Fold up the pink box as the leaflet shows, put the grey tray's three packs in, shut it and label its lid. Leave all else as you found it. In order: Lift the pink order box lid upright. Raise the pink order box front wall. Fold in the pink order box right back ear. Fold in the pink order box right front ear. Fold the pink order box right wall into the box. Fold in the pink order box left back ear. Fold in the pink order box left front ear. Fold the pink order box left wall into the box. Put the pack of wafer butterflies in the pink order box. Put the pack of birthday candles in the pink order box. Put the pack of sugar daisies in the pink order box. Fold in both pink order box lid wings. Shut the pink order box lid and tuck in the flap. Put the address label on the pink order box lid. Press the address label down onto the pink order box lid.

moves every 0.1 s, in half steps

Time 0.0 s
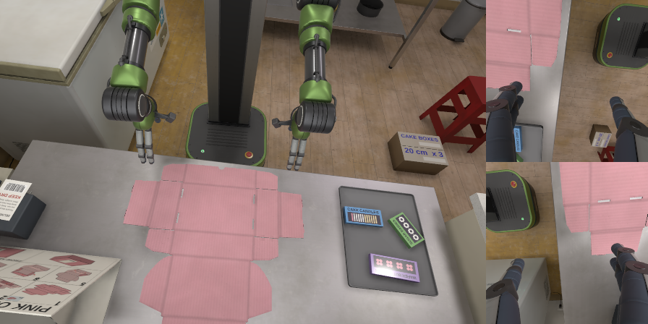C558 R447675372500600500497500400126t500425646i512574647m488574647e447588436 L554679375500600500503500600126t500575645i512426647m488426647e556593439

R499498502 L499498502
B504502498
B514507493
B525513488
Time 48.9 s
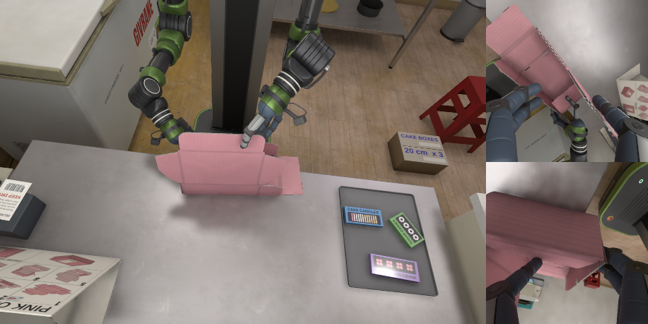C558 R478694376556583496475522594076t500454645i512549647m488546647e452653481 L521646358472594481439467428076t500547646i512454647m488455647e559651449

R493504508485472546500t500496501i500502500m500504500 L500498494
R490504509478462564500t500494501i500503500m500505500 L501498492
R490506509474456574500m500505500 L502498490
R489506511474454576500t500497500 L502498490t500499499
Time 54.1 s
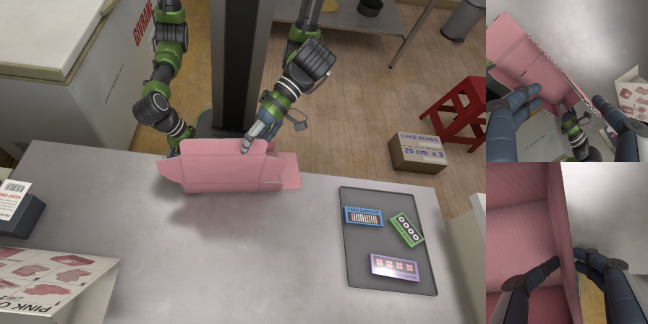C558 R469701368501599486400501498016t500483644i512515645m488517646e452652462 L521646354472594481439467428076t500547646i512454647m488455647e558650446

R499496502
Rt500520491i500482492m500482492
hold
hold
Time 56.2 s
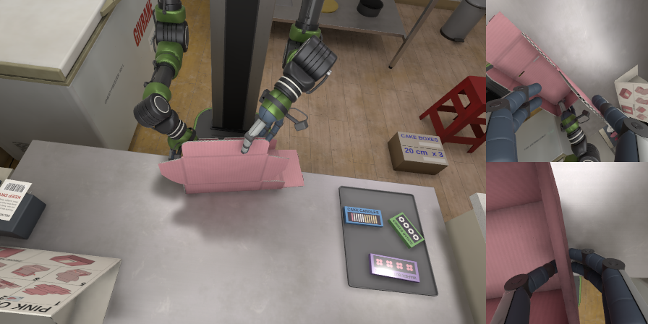C558 R469704368501599485400501498003t500490641i512509643m488511644e452652462 L521645353472594481439467428076t500547646i512454647m488455647e558650446

R501506509502508501500 L521444472
R501506515502516501500 L539424476498502499500t500497500i500504500m500504500
R502508522502524501500 L554430471492508493500t500489500i500512500m500512500
R503508527502526501500 L558454460485516488500t500489500i500512500
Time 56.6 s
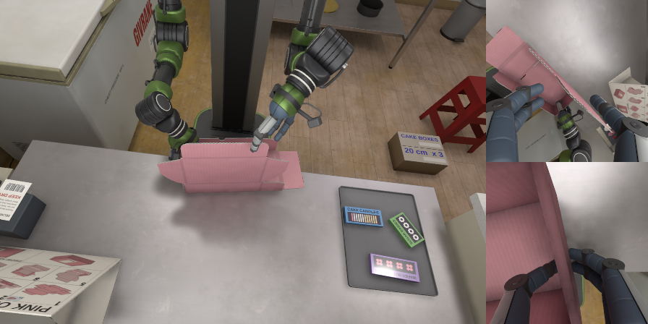C558 R470703369500599486400501504003t500490641i512509643m488512644e452652464 L525636349472594480438467429069t500544646i512457647m488458647e559647437

R503508527500524500500 L553492449478524483500t500489500i500512500m500512500
R503508520500520500500t500512495i500490496m500488496 L544524444472530483500t500488500i500512500m500512500
Rt500504499i500496499m500496499 L532548444469532486500t500488500i500512500m500512500
R502508511t500499500i500501500m500501500 L523560445469532491500t500487500i500512500m500513500
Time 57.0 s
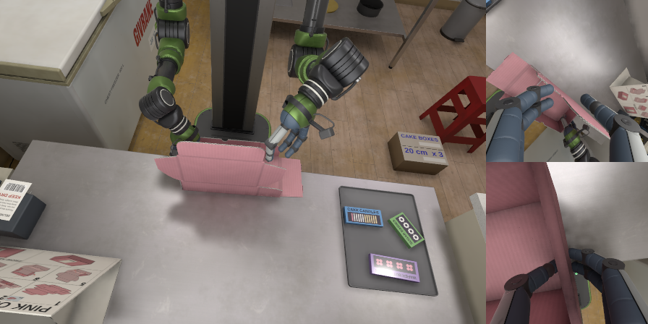C558 R470703372498599486401500515005t500489641i512510644m488512645e452653469 L534639339477593470425464445036t500527646i512474647m488474647e561646434

Rt500498500i500502500m500502500 L516568446475530497500t500487500i500512500m500513500
R502504507t500497500i500503500m500503500 L511568447483528504500t500493500i500506500m500505500
R500482504t500496500i500504500m500504500 L507572447491524514500t500492497i500507498m500506498
R499456502t500494501i500507501m500506500 L506574449497520520500t500496500i500504500m500504500
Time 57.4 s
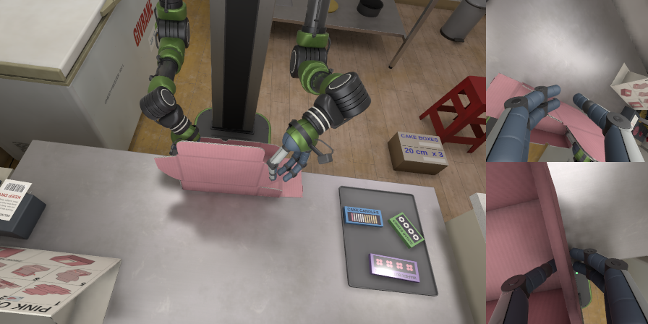C558 R470703373498599486401500516012t500485642i512513644m488516645e452653470 L535649331470589466419458460016t500516645i512483646m488484646e563646434

R493410502497490503500t500495502m500505501 L504578455502516524500t500494498i500505499m500505499
R495376502495478507500t500495503i500506502m500505502 L504580461507512528500t500486494i500510496m500511496
R533370510495462513500t500495503i500505502 L502584471508508531500t500498499i500502499m500502499
R577398516499454521500t500496502i500504502m500503501 L502586477508504531500t500493497i500506498m500507498
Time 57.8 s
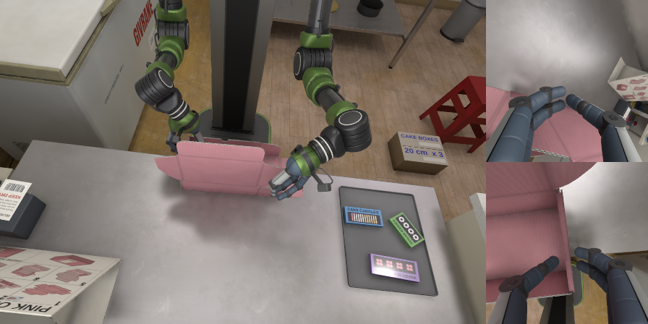C558 R472686373496599483400497504025t500479645i512520646m488521646e453653467 L535662324455585472423447464001t500508642i512490644m488491644e566644431

R614474509499460525500t500497501i500503501 L501590485508500531500t500507504i500497503m500496503
R620548494497472525500 L502590488508496531500t500500501i500500501m500501501
R584608476495480507500 L501590492510490529500t500506503i500497502m500495502
R541632464493484489500t500499500i500501500 L498590493511484528500i500498501
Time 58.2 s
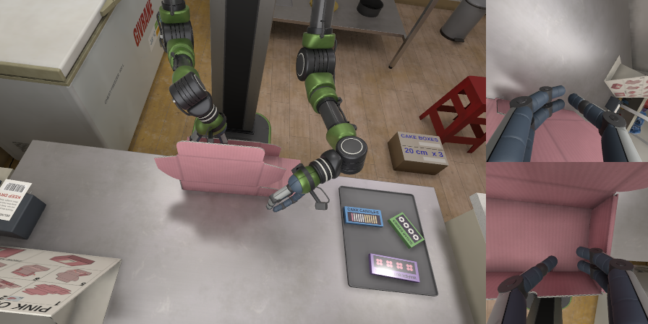C558 R488692372489598481402486488029t500477645i512522647m488523647e456652463 L535676322442577474433437460005t500511644i512489646m488489646e568643430

R507624469496490482500 L496590494511480523500
R496600483497494486500 L496590494512476519500
R494564493 L496590494515474516500
L498588493518472515500
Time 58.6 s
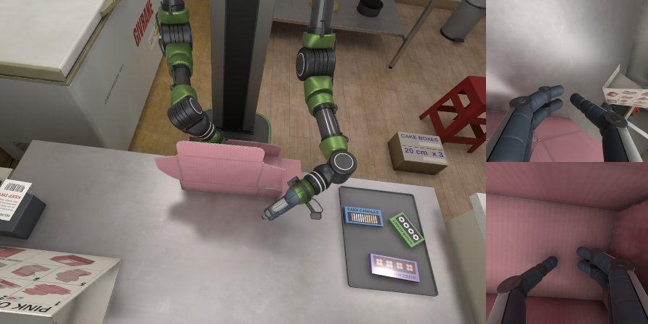C558 R489705368497598479402494484028t500477644i512523647m488523646e456652462 L535690321437572472447433448009t500514645i512487647m488487647e568643430

L498578493517476511500
Rt500498502 L498564493516482508500
Rt500497502 L498542495
R495520502m500499501 L498522499506494502500
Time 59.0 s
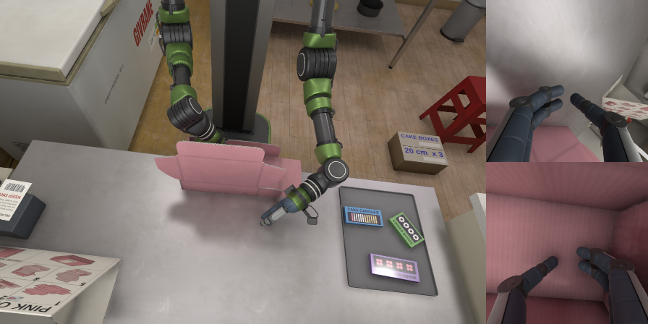C558 R489706368498598479402494484028t500478644i512523647m488524646e456651462 L535699320436572472455435438009t500514645i512487647m488487647e568642427

Rt500496502 L498508499
Rt500496503
Rt500495503
Rm500499501
Rt500494503
hold
Rt500493503 L498500499
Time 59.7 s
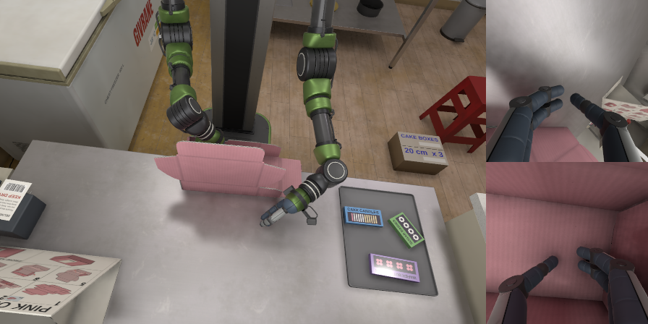C558 R489705368498598479402494484028t500478645i512523647m488523647e456652461 L534700320436572471456436438009t500514645i512487647m488487647e568642427

L499500497
hold
Rt500492502m500499500 L499500497
hold
Rt500491502
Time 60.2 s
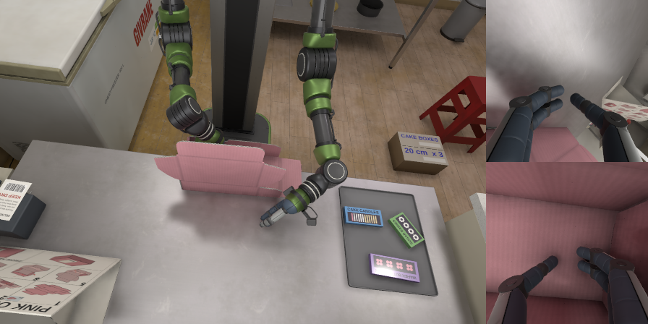C558 R488705368498598479402495484028t500477645i512523647m488523646e456652461 L534700320436572471456436438009t500514645i512487647m488487647e568642427

hold
Rt500491503m500499501
Rt500491503 L509500516500498500500
L524502543500496500500
Rt500491503 L541504569500494500500
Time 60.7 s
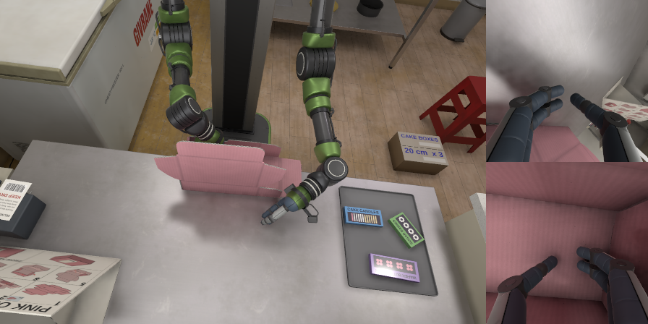C558 R488705368498598479402494484028t500477645i512523647m488522647e456652461 L536700323437572471456436437009t500514645i512487647m488487647e568643429

Rt500490503 L549504587500494500500
L546504588
Rm500500501 L532502585
Rm500501500 L520502578499498502500
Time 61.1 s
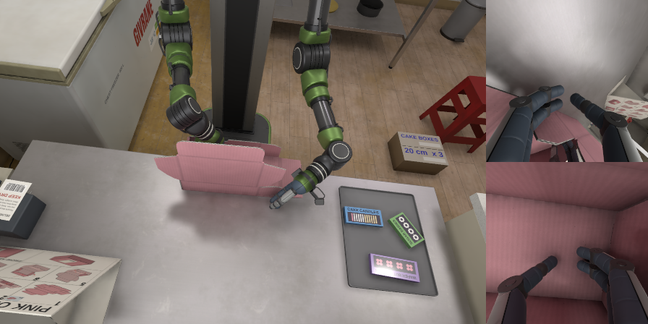C558 R488705368498598479402494484028t500477645i512523647m488522647e456652461 L543701336437572469458436436009t500514645i512487647m488487647e568649444

L513500573
L501500577
Rt500489503 L489500588498500499500
L467500594
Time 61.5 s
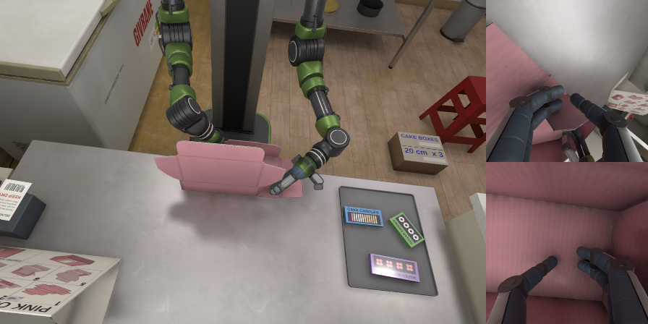C558 R488705368498598479402495484028t500477645i512523647m488523646e456652461 L543700346437571468458435436009t500514645i512487647m488487647e566652457

L443500594
Rt500488503m500501501 L424500576496500499500
L414500553493498497500
L412500525489496496500
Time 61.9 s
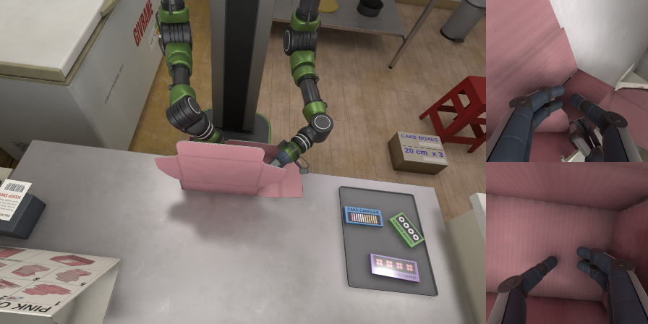C558 R488705368498598479402495484028t500477645i512523647m488522647e456652461 L531700360439571466458434438009t500513645i512487647m488487647e562653471

L414502502487496495500
Rt500487504m500502501 L419502482487496495500
L429502467487496495500t500501501
L444500462
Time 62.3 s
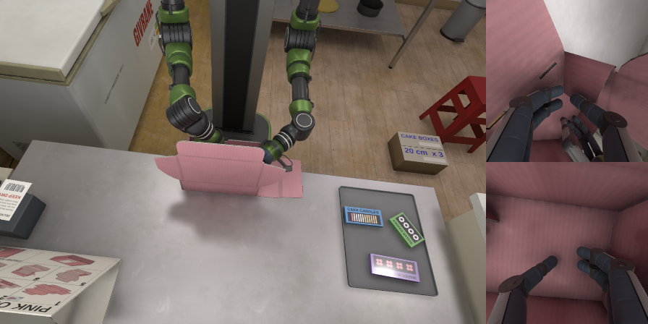C558 R488705368498598479402495484028t500477646i512523647m488523647e456652461 L519701357442571460457431442009t500513645i512487647m488487647e562653474

Rt500487503 L460500464493498497500
Rm500502500 L490494486500500500500
Rt500486503 L531482520506502502500t500501500
L570470541512504507500
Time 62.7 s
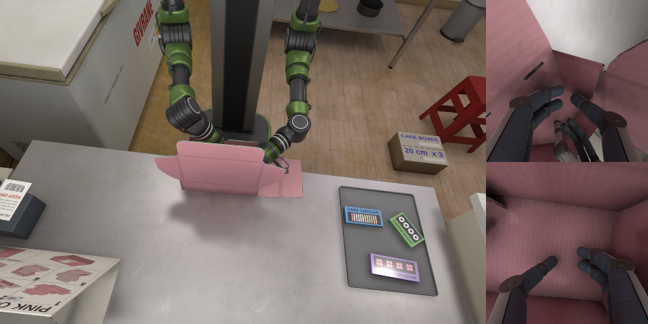C558 R488705368499598479402495483029t500477646i512523647m488523647e456652461 L519699356442571460457431442010t500514646i512487647m488487647e562653471

L600458540516506508500t500501500
L612452514516506508500t500501500
L608456485515504506500
L594464484502502505500
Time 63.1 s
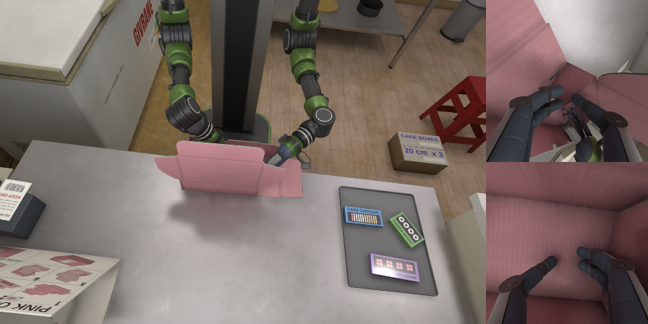C558 R488705368499598479401495484029t500477646i512523647m488524647e456652461 L534692358438571467458434438011t500515646i512487647m488487647e562653473

Rt500486502 L573472510483500506500t500499500
Rt500485502 L558478545465498508500
L547480569453492510500
Rm500501500 L543478578452486508500
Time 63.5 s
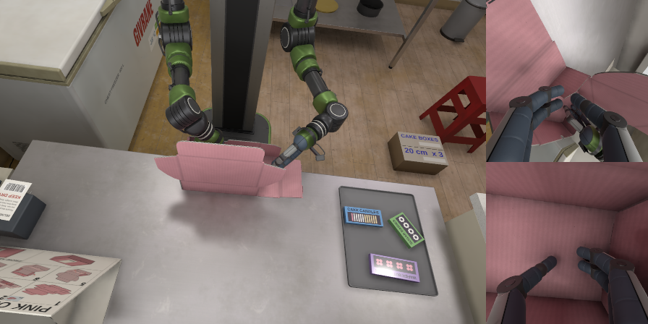C558 R488705368498598479402495484030t500476645i512523647m488523646e456652461 L543689363436563457461425447010t500514646i512487647m488487647e561653477

Rm500501500 L542480582457482505500
Rm500500501 L532478585467492496500
Rt500486503 L521478587480510486500
L510486587493532474500
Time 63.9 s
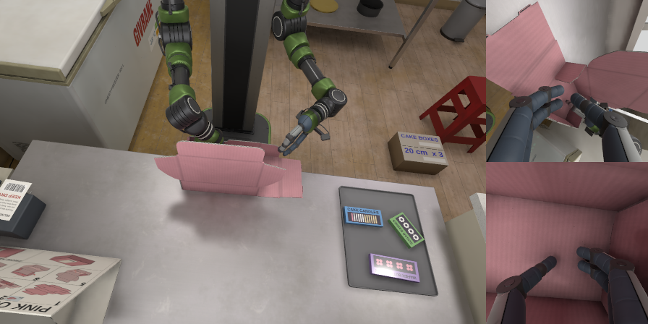C558 R488705368498598479402494484030t500476645i512523647m488523647e456652461 L548685377438554443461416463010t500514646i512487647m488487647e553651490

L508502586507546469500
Rt500486504 L508524582520554465500
L505546572528556466500
L490560556528554466500
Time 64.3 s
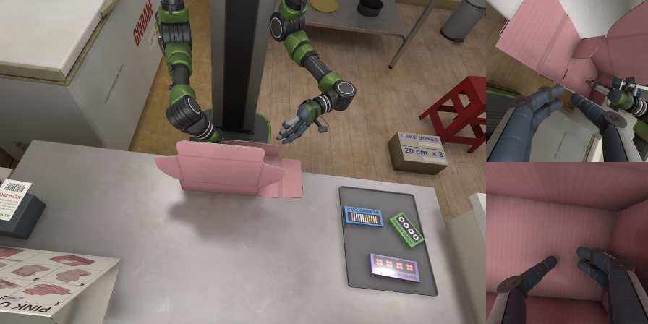C558 R488705368498598479402494484030t500476646i512523647m488523647e456652461 L549688390437569465438428470010t500514646i512487647m488487647e552651490

L467568532523548466500
L454564519515538467500
Rm500500499 L458552514504526467500
L474536514498516471500
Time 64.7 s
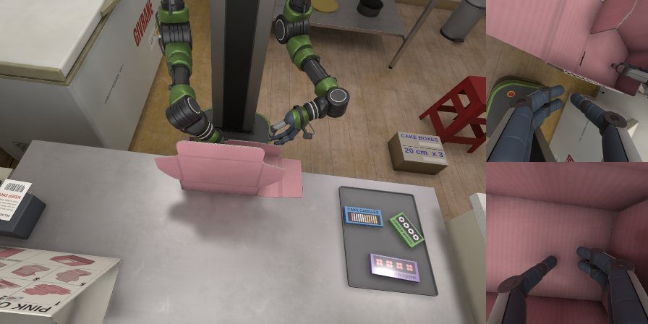C558 R488705368498598479402495483030t500476646i512523647m488523647e456652461 L543698394445582482421442479010t500514646i512487647m488487647e556652487

L486520510
hold
hold
Rt500485503
hold
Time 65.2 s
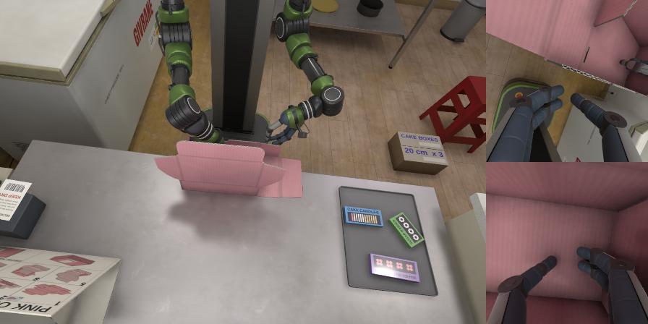C558 R488705368499598479401495484030t500476646i512523647m488523646e456652461 L542700396450585482417447482010t500514646i512487647m488487647e556652489

hold
hold
hold
L501502498
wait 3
L508504467483504500500
L516508435466506500500
L513508413453512500500
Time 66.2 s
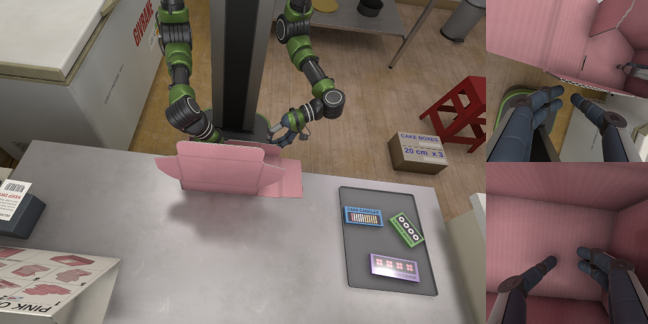C558 R488705368499598479401495484030t500476646i512523647m488523646e456652461 L543700390449582475417445489010t500514646i512487647m488487647e557652487

L507506408452514501500
L496502409476506512500
L485500409509496522500
L463498416540488517500t500501500
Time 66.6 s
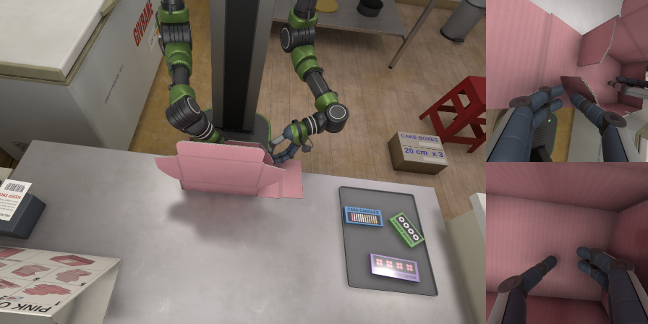C558 R488705368499598479401495484030t500476646i512523647m488523646e456652461 L542701376443576468421439497009t500513646i512487647m488487647e561653476

L440496426562484506500
L413496446576478492500
L395496467579472483500t500502500
L393496488577470478500
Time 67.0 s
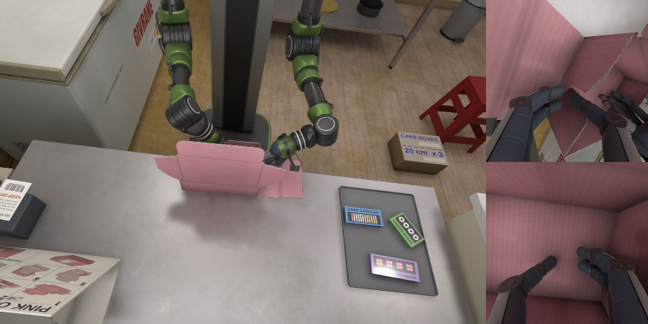C558 R488705368499598479401495484030t500476646i512523647m488523646e456652461 L530701368448585494421449466010t500514645i512487647m488487647e563653464

Rt500484502 L402496504569470477500
L417496516555474478500
L431498525543478482500
Rt500485503 L449500528528486489500m500501500
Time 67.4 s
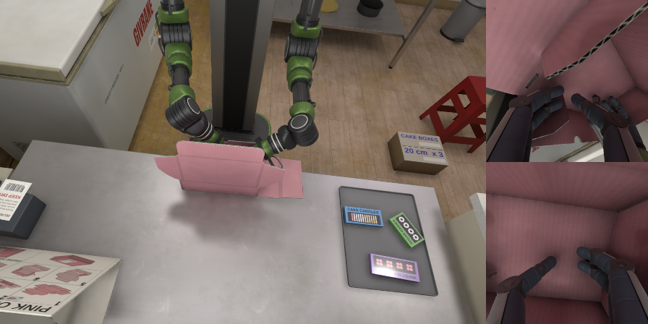C558 R488705368499598479401495484030t500475645i512523647m488523646e456652461 L517700371458589514422472443011t500515645i512487647m488486647e562653459

Rt500491502 L473498522t500499500
Rt500501500i500496499m500498500 L511488498492504505500
Rt500507498i500493498m500495499 L550478476474512514500
Rt500510497i500492497m500492498 L575470470457518518500
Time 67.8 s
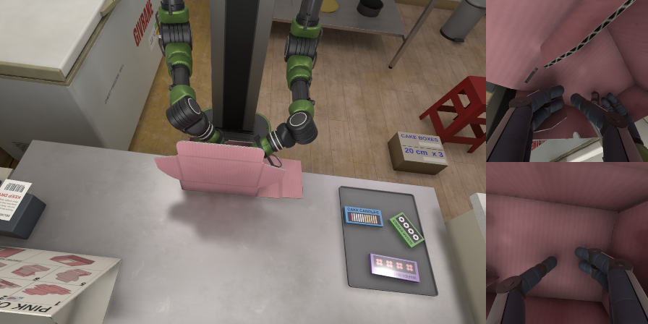C558 R488706368498598479402494484027t500477644i512519646m488524646e456652461 L519698371456589511422468446010t500514645i512487647m488487647e562653460

Rt500510498i500493498m500490498 L583468478448520519500
Ri500496499 L581470490444522519500
Rt500502500i500500501m500492500 L580470498442522519500
Rt500498501i500503501m500495501 L582472514438522517500
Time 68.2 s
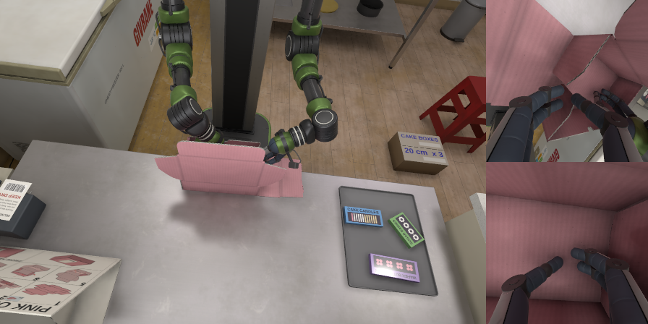C558 R488706368496598479402492484015t500486642i512514645m488522644e456652461 L531694368447584491421447467010t500514645i512487647m488487647e563653464

Rt500496502i500505501m500497501 L586474528434516516500t500504500i500496500m500495500
R500516504t500494502i500505501 L587490535436500512500t500512500i500487500m500487500
Rt500493503i500504501m500498502 L591506536440482512500t500514500i500485500m500485500
Ri500503501m500499502 L595520531449472511500t500511500
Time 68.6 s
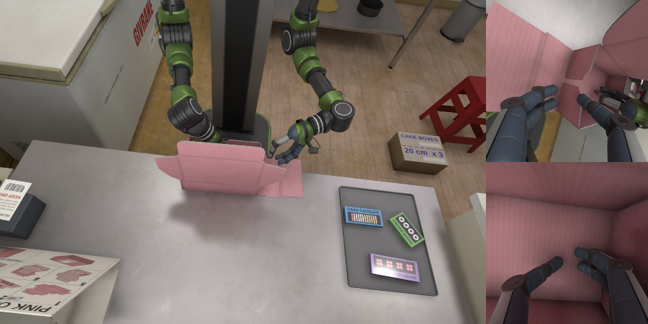C558 R488706368496598479402492484018t500485642i512519646m488522644e456652461 L545692373442573464425435487033t500526646i512476647m488476647e562653474

Rt500492503 L600526529457470512500i500494500
Ri500502501m500500502 L604526524460466504500
L605522522460458493500
L601522527460452481500
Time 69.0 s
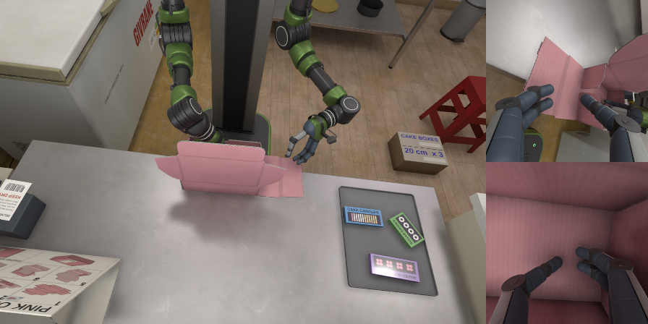C558 R488706368496598479402492484019t500485643i512521647m488522645e456652461 L559695376448562442429430489040t500529646i512472647m488472647e556653481

Rt500492503 L596526536460452474500
Ri500501500 L578548542463470480500
L559570548466492487500
L537580556471512491500
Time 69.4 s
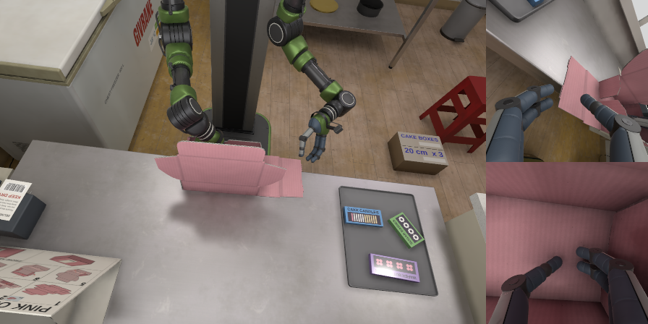C558 R488706368496598479402493484020t500484643i512522647m488522645e456652461 L573703382466551421424436491040t500529646i512472647m488472647e550652485

Rm500501502 L520576561478522485500
L503572548491516467500
L494568528503504446500
L489560500509490435500
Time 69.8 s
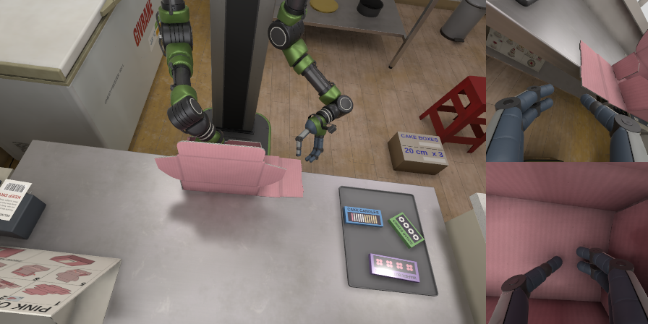C558 R488706368496598479402492484021t500484643i512522647m488522645e456652461 L574714389470553421413450500040t500529646i512472647m488472647e550652482

L493548478510482433500
L494534470508480445500
L495524473504482461500
L496514482500488477500
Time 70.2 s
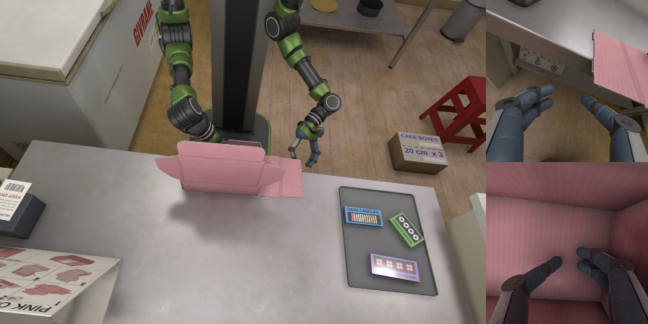C558 R488706368496598479402493484021t500484643i512522647m488522645e456652461 L574720385494562421403477489040t500529646i512472647m488472647e547650490

hold
L500504496
hold
hold
hold
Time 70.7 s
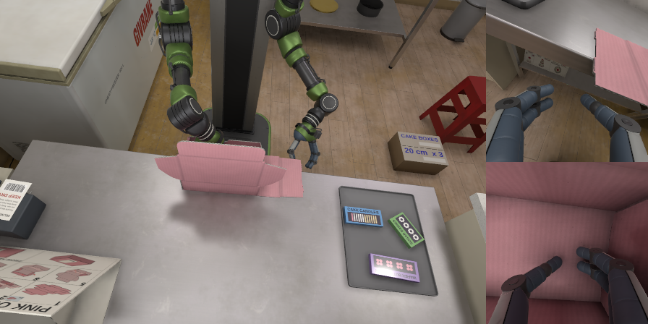C558 R488706368496598479402493484021t500484643i512522647m488522645e456652461 L574721384497561421403480488040t500529646i512472647m488472647e547650492

L500500494
L499500491500498500500
L490492488
L479480488502500501500
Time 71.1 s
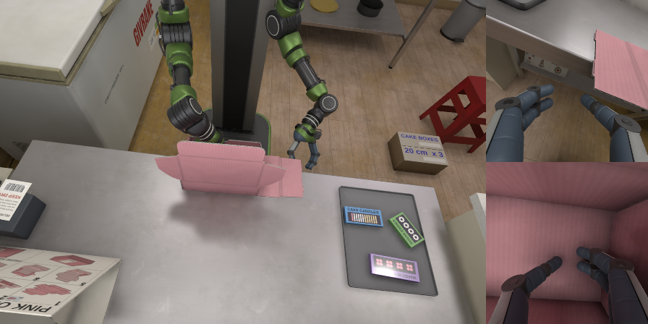C558 R488706368496598479402493484021t500484643i512522647m488522645e456652461 L573720383498561421403480487040t500529646i512472647m488472647e548650492

L483452487504506501500
L493428489508514501500
L502420490512522502500
L502422490514530503500
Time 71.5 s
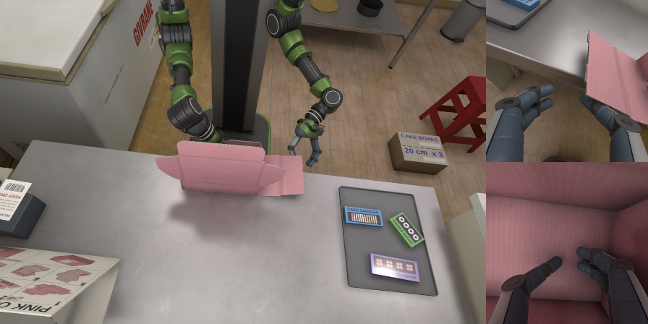C558 R488706368496598479402493484021t500484643i512522647m488522645e456652461 L572710381492564424402480493040t500529646i512472647m488472647e548650493

L499430487513532505500
L495432485513534505500
L490434486516532504500
L482434487516532502500
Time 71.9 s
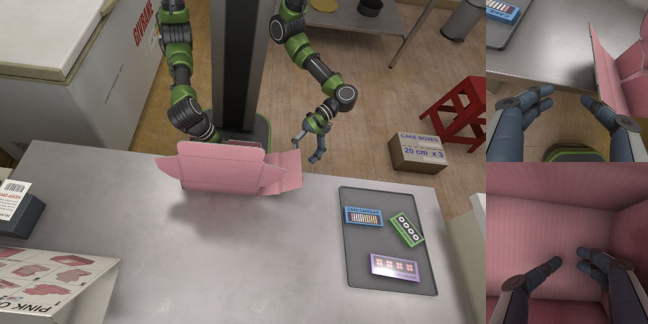C558 R488706368496598479402493484021t500484643i512522647m488522645e456652461 L570700380478569432403477509040t500529646i512472647m488472647e551651487

L475434486517532500500
L471434485517530500500t500504500i500496500m500496500
L463438484521522501500t500506500i500495500m500495500
L454440485523512500500t500507500
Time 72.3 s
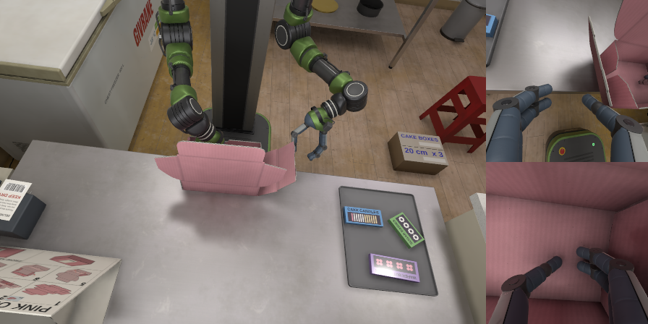C558 R488706368496598479402493484021t500484643i512522647m488522645e456652461 L566690378468576443405476520047t500533646i512469647m488469647e556653482

L448444485525504501500t500506500
L443446487526502499500t500506500i500496500m500496500
L439452486523498496500t500508500i500494500m500495500
L435460486522496493500t500508500m500495500
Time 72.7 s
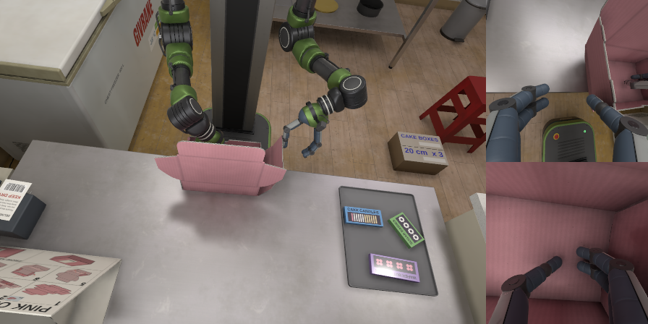C558 R488706368496598479402493484021t500484643i512522647m488522645e456652461 L557683376469583453405475518058t500540646i512464647m488464647e560653478

L433466485521494491500t500506499
L430470487519494488500t500506499i500496500m500495500
L416476485521494484500t500505499
L401484484522492481500i500497500m500497500
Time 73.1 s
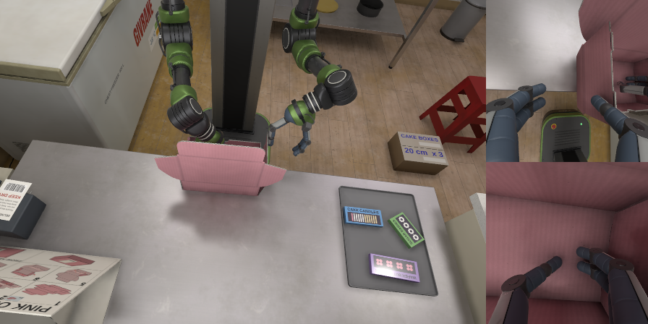C558 R488706368496598479402493484021t500484643i512522647m488522645e456652461 L546678374477590463403480512069t500546645i512460647m488460647e562653475

L396496482524492477500t500502500
L401508484523490472500t500500501
L413526487521490472500t500499501
L425542489519492471500
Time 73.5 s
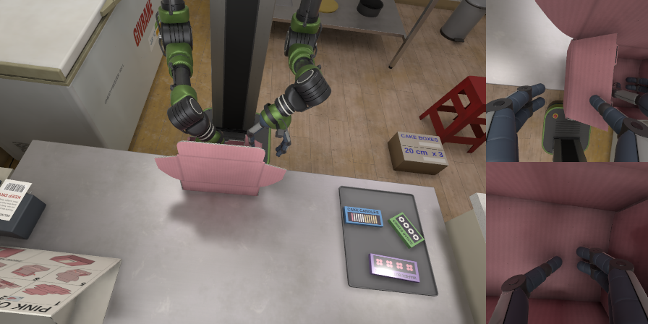C558 R488706368496598479402493484021t500484643i512522647m488522645e456652461 L532680372492596474400493505067t500543645i512459647m488459647e562653468

L443558487518494479500
L460572487518496487500t500498501i500503500m500503500
L476572489517498494500t500493500i500505500m500505500
L486564491514500497500t500484498i500512499m500512499
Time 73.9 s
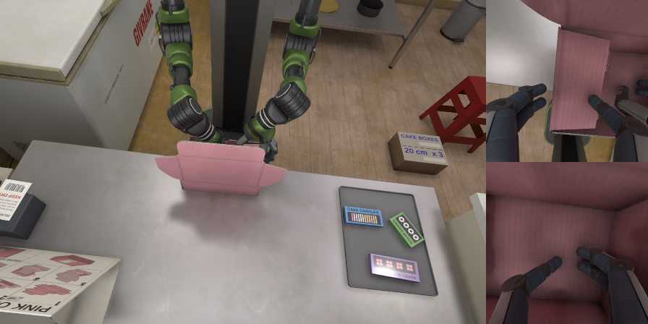C558 R488706368496598479402493484021t500484643i512522647m488522645e456652461 L526689370499598482400500503063t500541646i512461647m488461647e560653462

L494544493t500475494i500519497m500519497
L500526496504500500500t500503500i500498500m500498500
Lt500511502i500493501m500493501
Lt500517503i500491501m500491501
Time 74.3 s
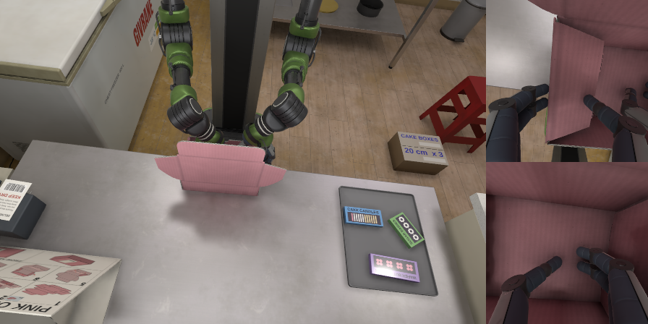C558 R488706368496598479402493484021t500484643i512522647m488522645e456652461 L525695369500599486400500503056t500537645i512464647m488464647e560653460

Lt500512501i500495500m500495500
Li500499500m500499500
hold
Lt500501500m500501500
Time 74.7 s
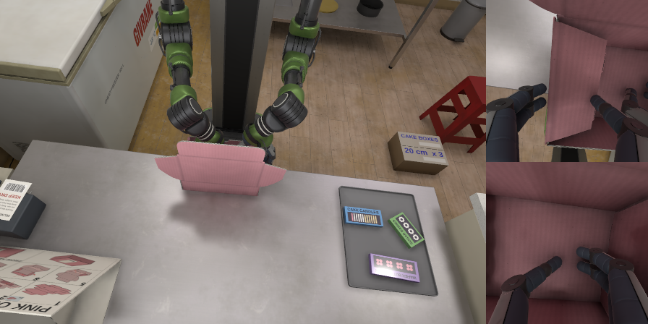C558 R488706368496598479402493484021t500484643i512522647m488522645e456652461 L525695369500599486400500503066t500545646i512461647m488461647e560653460

Lt500499500
Lt500498501
L499502502t500498500i500503500m500503500
L502514501t500496500m500504500
L506528500t500492500i500505500m500505500
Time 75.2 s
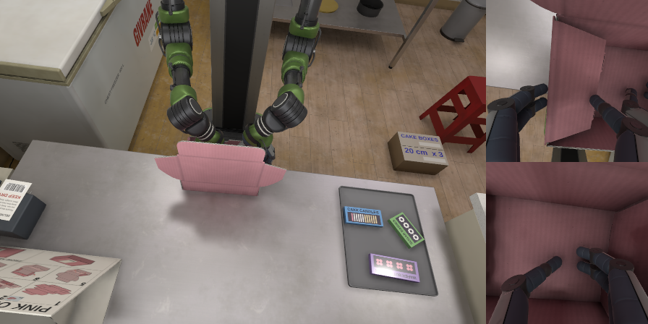C558 R488706368496598479402493484021t500484643i512522647m488522645e456652461 L525696369500599486400500503062t500543646i512464647m488464647e560653460

L513540500t500488500i500505500m500505500
L515542499t500489500i500505500m500505500
L513532500t500499500i500501500m500501500
Lt500497499i500503499m500503499
